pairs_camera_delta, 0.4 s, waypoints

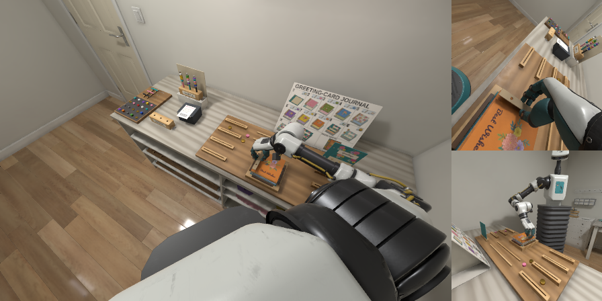R 166 37 741, 11 62 78, -86 -33 38, 13, tips 15 33 124, 24 61 125, 6 61 126, -10 42 56, -22 42 51. Base. Head -25 55. Camera 733, 0 -57 -82

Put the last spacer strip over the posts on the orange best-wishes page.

position x=-2 y=+3 z=+4 rotation rx=+0.5 ry=-0.2 rz=-1.1 grip=-13 thumb thumb_x=+1 thumb_y=+15 thumb_z=-5 index index_x=-1 index_y=-7 index_z=-2 middle middle_x=-1 middle_y=-9 middle_z=-4 ring ring_x=+0 ring_y=+0 ring_z=+0 little little_x=+1 little_y=+0 little_z=+0 | base forward=+0 left=+0 turn_left=+0.0
